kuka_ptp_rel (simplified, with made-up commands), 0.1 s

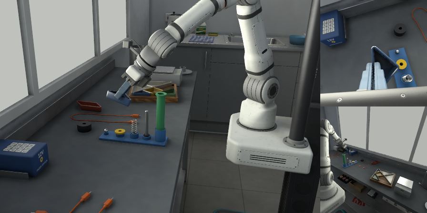R joints -48 17 105 136 -37 83, 527 372 202, 62 5 -78, -4 -99 -10, 3. Torso joints 444. Base. Camera 151 1356 546, 22 -91 -34, -97 -24 2

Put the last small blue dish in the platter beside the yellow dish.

PTP_REL {A1 1.63, A2 -3.18, A3 3.26, A4 -4.34, A5 3.50, A6 0.35}
GRIP(0.3)
